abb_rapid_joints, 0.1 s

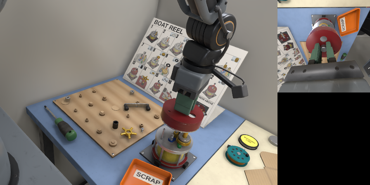R joints 15 28 108 0 44 -113, 484 -116 173, 0 0 -100, -99 -13 -1, 17. Torso joints 519. Base. Camera 58 -277 455, 70 49 -52, 64 -75 15
MoveAbsJ [15.4,27.9,107.7,0.4,44.2,-113.4], vmax, fine, tool0;
g_MoveTo 17.2;
Set_torso [519.1];
Set_base [0.0,0.0,0.0];

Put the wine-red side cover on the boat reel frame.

MoveAbsJ [15.5,28.3,107.7,0.4,43.8,-113.0], vmax, fine, tool0;
g_MoveTo 10.4;
Set_base [0.2,0.0,0.0];
